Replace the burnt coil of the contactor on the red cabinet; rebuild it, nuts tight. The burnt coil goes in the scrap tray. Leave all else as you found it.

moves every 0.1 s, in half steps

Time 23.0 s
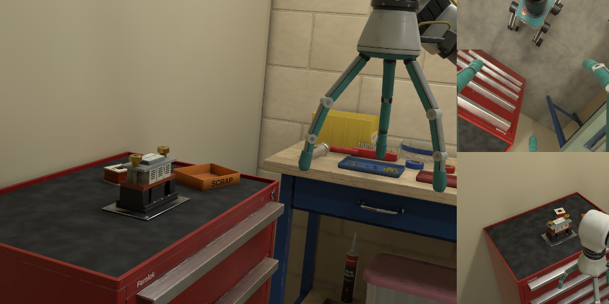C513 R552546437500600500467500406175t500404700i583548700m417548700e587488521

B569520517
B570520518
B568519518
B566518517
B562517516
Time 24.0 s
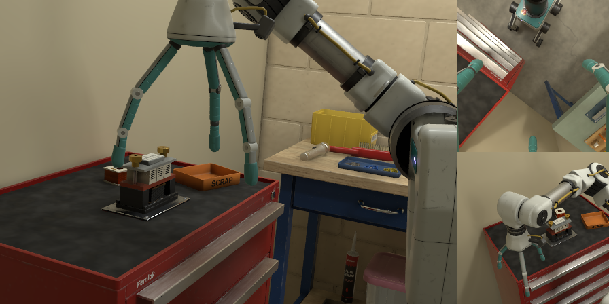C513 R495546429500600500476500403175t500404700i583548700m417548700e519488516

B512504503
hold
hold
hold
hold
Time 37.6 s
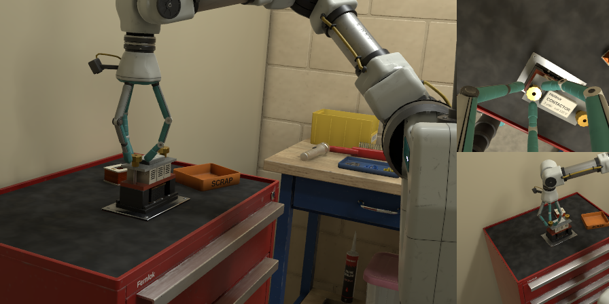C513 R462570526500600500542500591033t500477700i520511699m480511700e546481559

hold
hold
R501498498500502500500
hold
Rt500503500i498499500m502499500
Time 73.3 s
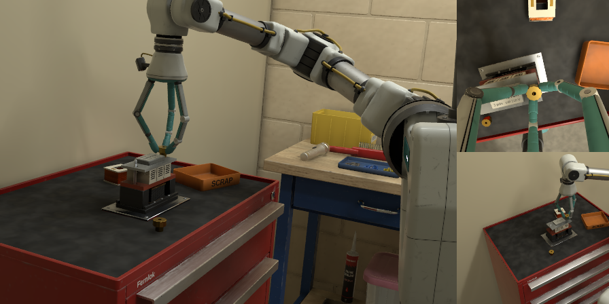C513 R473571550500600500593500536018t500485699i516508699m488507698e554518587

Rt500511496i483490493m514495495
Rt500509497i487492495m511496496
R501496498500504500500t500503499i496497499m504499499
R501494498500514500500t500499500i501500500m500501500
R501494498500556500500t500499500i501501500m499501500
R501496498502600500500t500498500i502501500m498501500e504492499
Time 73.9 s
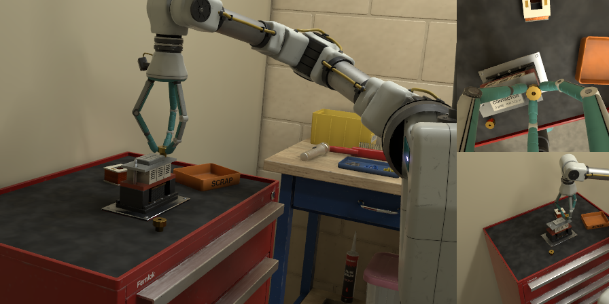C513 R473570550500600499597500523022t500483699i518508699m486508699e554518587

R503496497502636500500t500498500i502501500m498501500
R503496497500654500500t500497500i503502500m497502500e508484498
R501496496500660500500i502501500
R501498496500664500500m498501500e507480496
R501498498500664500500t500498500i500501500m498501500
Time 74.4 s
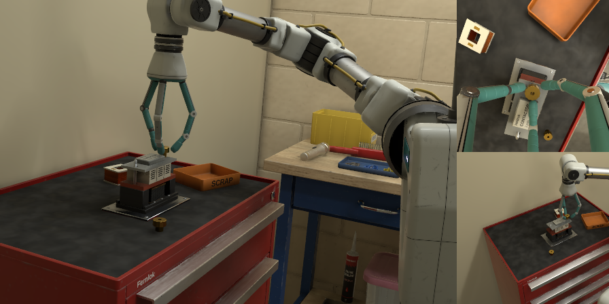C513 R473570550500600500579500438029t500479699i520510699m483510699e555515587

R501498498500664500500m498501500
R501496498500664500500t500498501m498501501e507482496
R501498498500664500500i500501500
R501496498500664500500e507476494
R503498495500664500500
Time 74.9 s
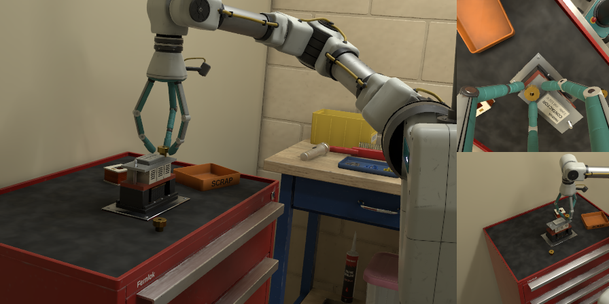C513 R473570550500600500471500404033t500477700i520511699m481512700e557511586

R501496498500664500500
R501498498500664500500e507480494
R501498498500664500500
R501496498500664500500e508474492
R503496497500664500500
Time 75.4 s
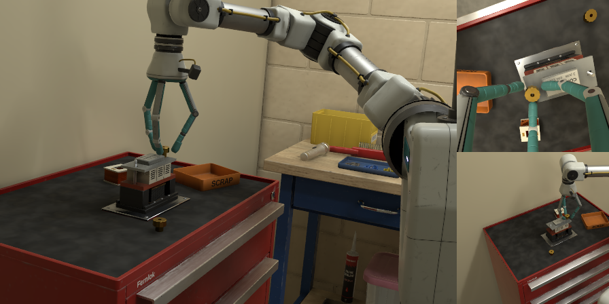C513 R473570550500600500402500480033t500477700i520511699m481512700e558507584

R501496498500664500500e508476492
R501498498500664500500
R501498498500664500500e508474490
R501498496500664500500
R501496498500664500500
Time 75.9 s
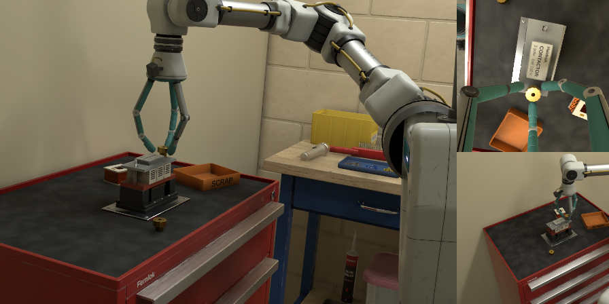C513 R473570550500600500437500577033t500477700i520511699m481512700e559501582

R503498495500664500500e507472488
R501498498500664500500
R501496498500664500500e508466484
R501496498500656500500
R501496498502616500500
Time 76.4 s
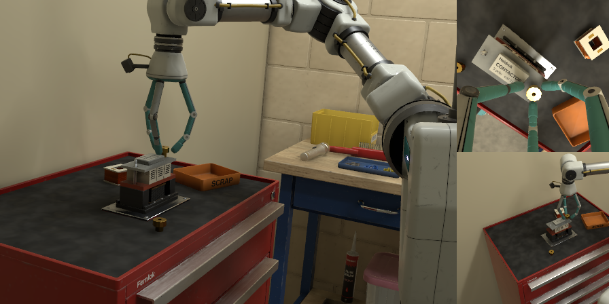C513 R473570550500600499537501593033t500477700i520511699m481512700e560495579

hold
hold
hold
hold
hold
R503500497t500503500i498499500m503498500
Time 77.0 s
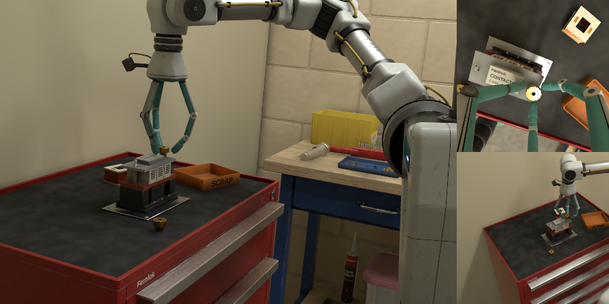C513 R473570550500600500555500584033t500477700i520511699m481512700e560493578

Rt500506500i496498500m505497500
hold
R501500498500498500500t500505500i496498500m504498500
R501500498500486500500t500502499i498499499m502499499
R501498498500464500500t500506497i493496497m507496497
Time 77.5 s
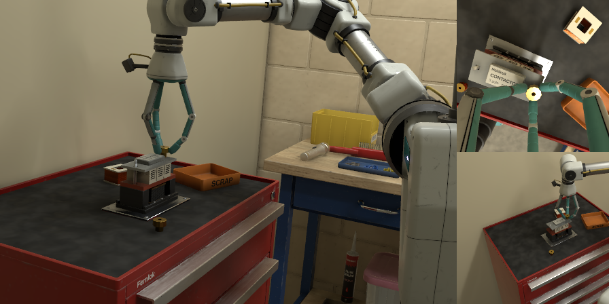C513 R473571550500600500554500584022t500483700i516510700m486509700e560494578

R501498498500424500500t500509497i489493496m511493496e498518511
R501498498500386500500t500510497i488492496m513493495
R501496498500358500500
R501496498500344500500e496536519
R501496498500340500500
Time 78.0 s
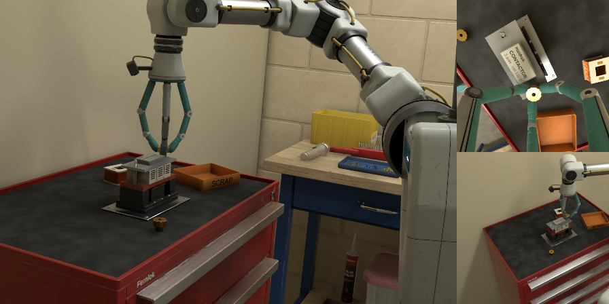C513 R473571550500600500477500597019t500484699i514509699m486507699e559498581

R501496496500338500500i490491496m513495495e497530515
R501496496500336500500
R501496496500336500500e495530514
R501498496500336500500i491491496m514495495
R501496496500336500500t500510497i489490496m516494495e495528512
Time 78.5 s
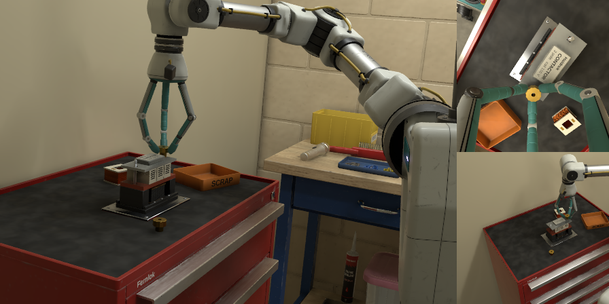C513 R473571550500600500403500525019t500485699i514509699m486507699e558504583

R501498496500336500500t500512496i487489495m518493494
R501496496500336500500t500513496i485489494m520492493e494526510
R501498494500336500500
R501498494500336500500e494524508
R501498494500336500500
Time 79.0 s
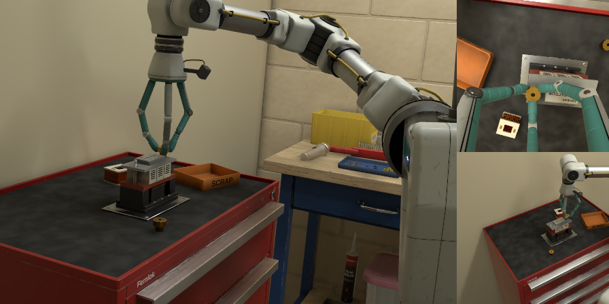C513 R473571550500600500432500427018t500484699i514507699m486507699e557509585

R502498493500336500500
R502496493500336500500e496524507
R502498493500336500500
R502498493500336500500e495520505
R502498493500336500500
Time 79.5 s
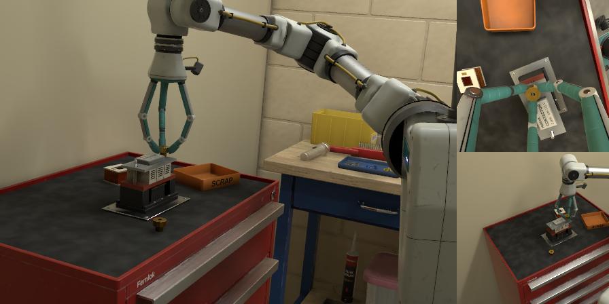C513 R473571550500600500533500406018t500484699i515506699m487507699e556513586

R503498495502336500500t500514495i484493494m518492493e495520505
R503498495502336500500
R503498495500336500500e499520506
R503498495500336500500
R503498495500336500500
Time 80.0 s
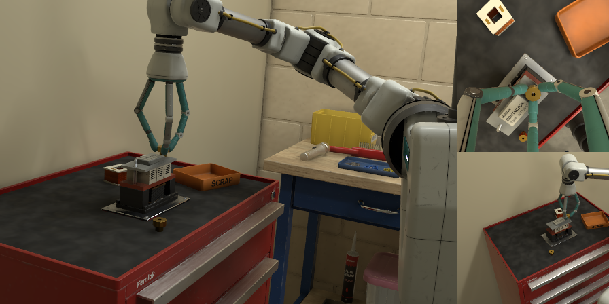C513 R473571550500600500597500474018t500484699i515507699m487508699e555516587

R503498495500344500500e499516504
R503498495500384500500i483492494m517490493
hold
R503498495500470500500
hold
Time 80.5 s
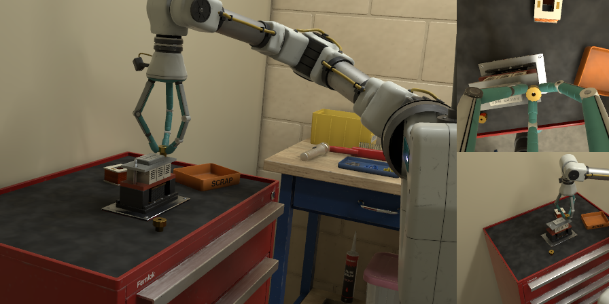C513 R473571550500600500590500544018t500485698i515508699m487507699e554518587

hold
hold
R503496497500504500500t500510497i487493495m513493495
R503496497500516500500t500503499i495498499m505498499
R503496497500558500500t500499500i501500500m499500500
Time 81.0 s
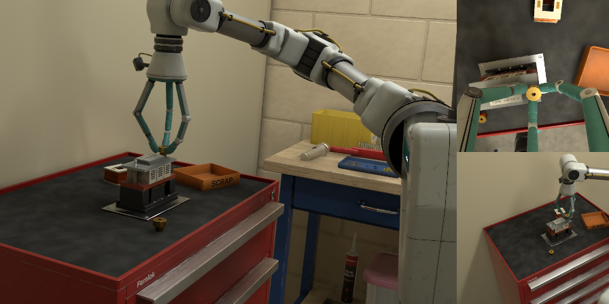C513 R473571550500600500590500544019t500484699i515509699m487507699e554518587

R503496497500604500500t500499500i501501500m499501500
R503496497500640500500t500499500i501501500m498501500e504490499
R501496498500658500500t500498500i501502500m498501500
R501496498502664500500t500497500i502502500m497501500e510480498
R501498498500668500500t500497500i502501500
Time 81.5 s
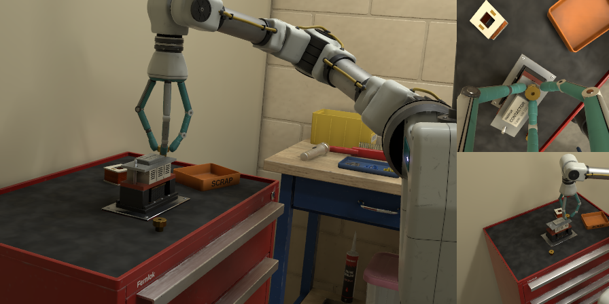C513 R473570550500600500588500453027t500480699i518511699m484509699e555516587

R501498498500668500500e507480496
R501498496500670500500i501500500m498502500
R501498496500668500500t500499500m498502500e505480495
R501496498500670500500i501501500
R501496498500668500500m498501500e507482496
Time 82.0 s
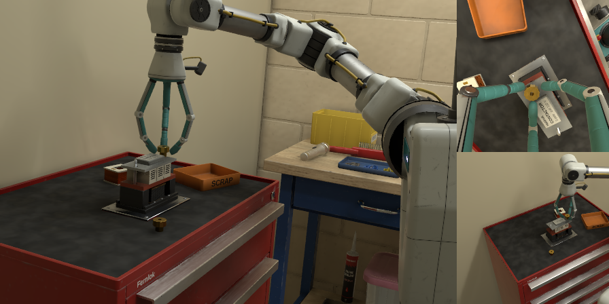C513 R473570550500600500497500400031t500478699i520511699m481511699e556512586

R501496498500670500500
R501498498500668500500t500499500e507478494
R501498498500668500500
R501498498500668500500e509476494
R501496498500668500500
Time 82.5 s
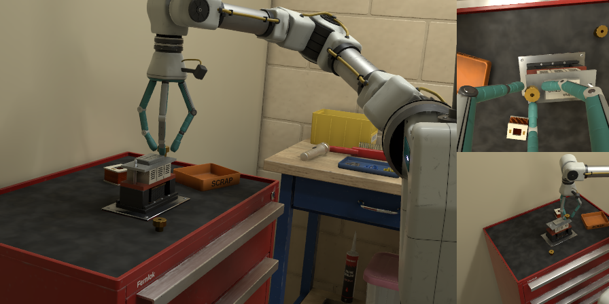C513 R473570550500600500409500459033t500477699i520511699m480512699e557508585

R501496498500670500500e508476492
R501498498500670500500
R501498498500670500500e508474490
R503498497500668500500
R503496497500668500500
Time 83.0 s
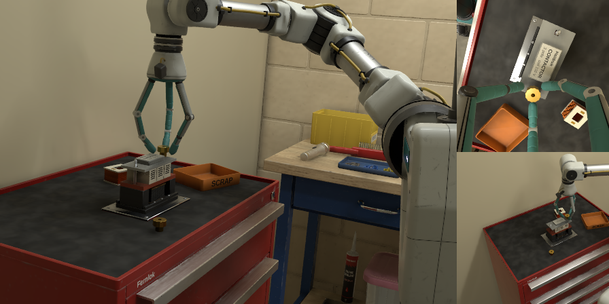C513 R473570550500600500416500555033t500477699i520511699m480512699e558502582

R503496497500668500500e507472488
R501498498500668500500
R501496496500668500500e508466484
R501498498502668500500
R501496498502662500500
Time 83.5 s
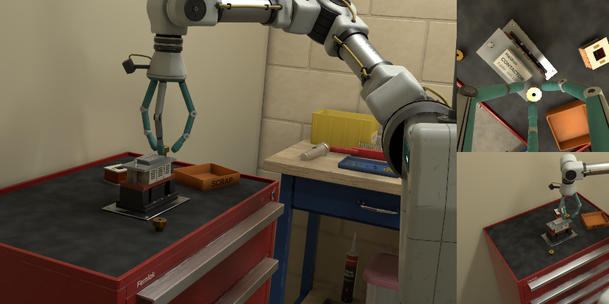C513 R473570550501600500523500597033t500477699i520511699m480512699e560496580

R501496498502620500500e505476486
R501498498500572502500
hold
hold
hold
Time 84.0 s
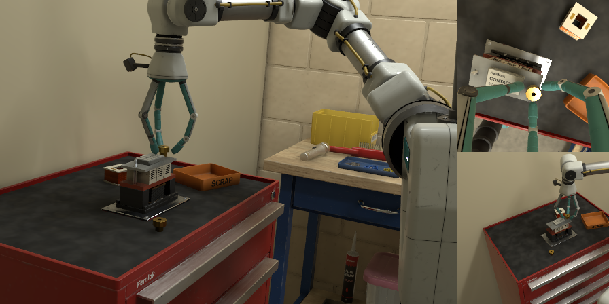C513 R473570550500600500561500579033t500477699i520511699m480512699e561493578

hold
Rt500501500i498499500m502499500
Rt500504500i496498500m504498500
hold
R501498496500496500500t500504500i496498500m503498500
R503498495500484500500t500503500i496498500m503498500
R503498497500464500500t500503500i501500500m503498500
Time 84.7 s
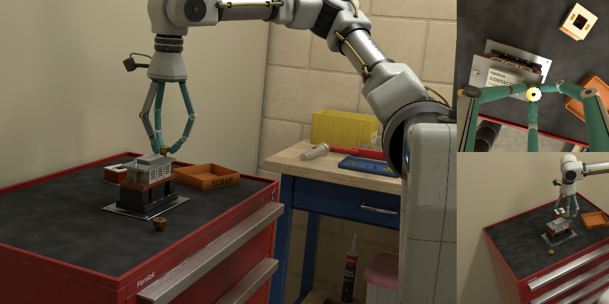C513 R473570550500600500559500581024t500482699i516510700m484509699e561493578

R503498497500424500500i496497499m504498499
R501498498500386500500t500506498i489493496m510494496e494528516
R501498498500356500500t500508497i486491495m511493495
R501498498500342500500m511495496
R501496496500338500500i490492496e494534516
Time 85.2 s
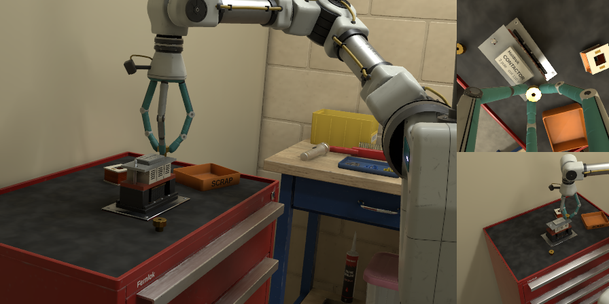C513 R473571550500600500493500600019t500485698i513510699m485505698e560498581

R501496496500336500500i491490496m512498497
R501496496500336500500m513499496e495530514
R501496496500334500500t500508497i489488495m515498495
R501496496500334500500t500509497i487487494m517496494e495526512
R501496496500334500500t500511496i485486493m519495493
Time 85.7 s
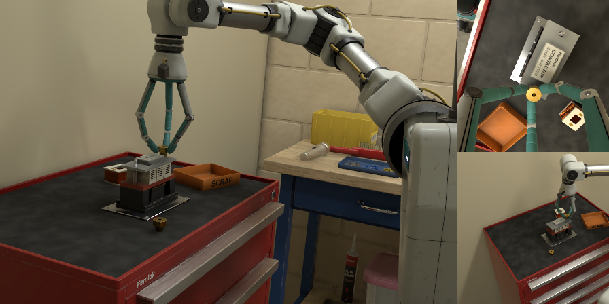C513 R473571550500600500414500550019t500485698i514510699m486506698e558504583

R501496494500334500500m519496494
R501494494500334500500i486486493e497528511
R501494494500334500500
R501494494500334500500e496526509
R502494493500334500500
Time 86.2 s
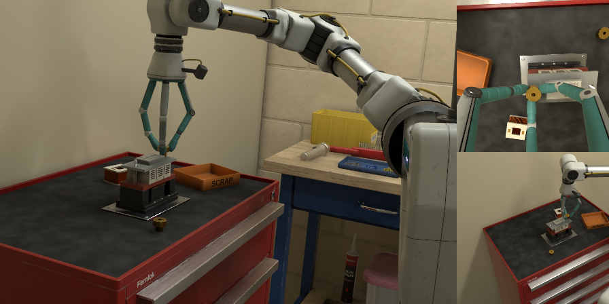C513 R473570550500600500422500437018t500485698i514509699m486506698e557508585

R502494493500334500500e496522507
R502494493500334500500m519498494
R504494493500334500500
R504494493500334500500e496524507
R504494493500334500500
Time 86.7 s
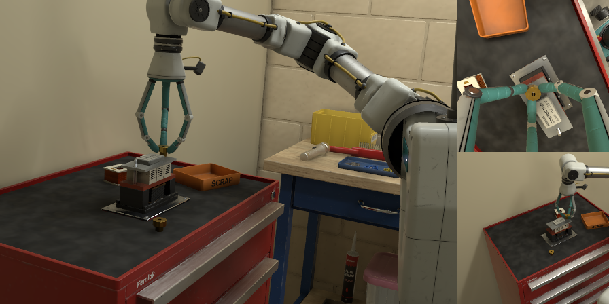C513 R473570550500600500520500402018t500484698i514508699m487506698e556513586

R505494495500334500500e497518505
R505494495500334500500
R505494497500334500500e497518505
R505494497500334500500
R503494497500334500500i483488493m516498494e497518505
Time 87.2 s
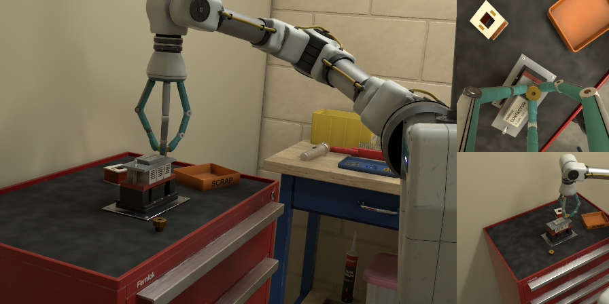C513 R473570550500600500596500473018t500484698i515507699m488506698e555516587

R503494497500342500500
R503494497500384500500
R501494498500430502500
hold
R501494498
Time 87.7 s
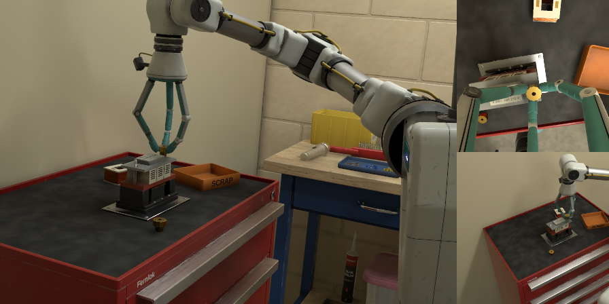C513 R473570550500600500590500544018t500485698i516508699m488507698e554519587

Rm516496495
R501494498500500500500
Rt500508498i487491495m512497496
R501494498500504500500t500503499i495497498m504499498
R501492498500516500500t500499500i501500500m500501500
R501492498500556500500t500499500i501500500m499501500e504492499
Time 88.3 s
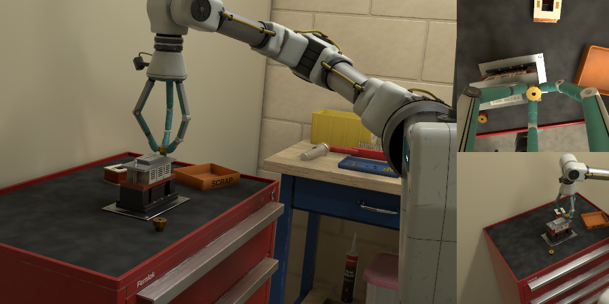C513 R473570550500600500590500543020t500484698i516509699m487507698e554519587

R503492497500602500500t500498500i502500500m499501500e508484498
R503496497500640500500t500498500i502501500m498501500e508484498
R503498497500658500500i502502500
R501498498500666500500i501501500e503486497
R501498498500668500500t500499500i501501500m497501500
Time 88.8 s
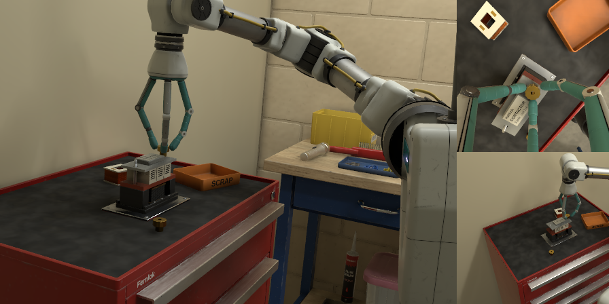C513 R473570550500600500588500453026t500481698i519510699m484509699e555516587

R501498498500668500500e505482497
R503498497500668500500t500498500i500501500m497502500
R501498498500668500500t500498501i500501500e507476494
R501498496500670500500t500498501i500501500m499501501
R501498496500670500500
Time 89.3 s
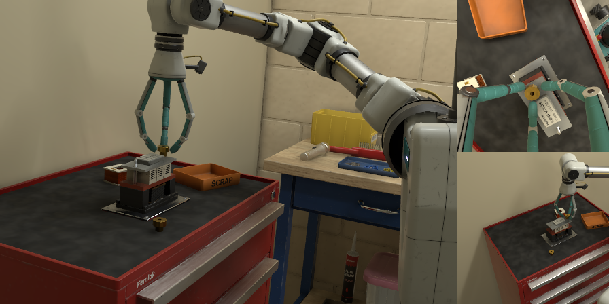C513 R473570550500600500508500400031t500478699i520511699m481511699e556512586

R501496498500670500500t500499500e505482495
R501496498500668500500t500499500
R501496498500668500500e504478493
R503496497500668500500m499500500
R501498498500668500500e508474492
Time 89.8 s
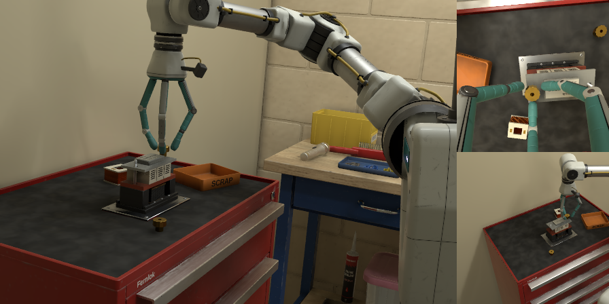C513 R473570550500600500409500459032t500477699i520511699m480511700e557507584

R501498498500668500500
R501498498500670500500
R501496498500670500500e508476492
R503498497500670500500
R503496497500668502500e510472489
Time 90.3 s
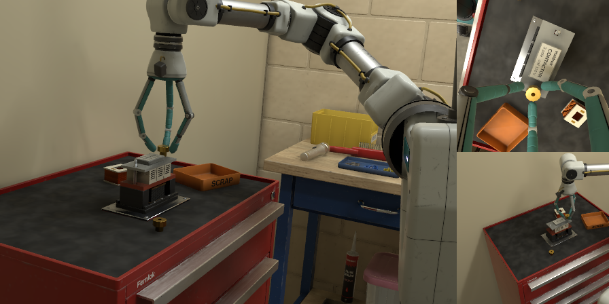C513 R473570550501600500423501564033t500477699i520511699m480511700e558502582

R501498496500668502500
R501498498500668500500e509468486
R501496498500668500500
R501496498500668500500
R503496495500660500500e508466482
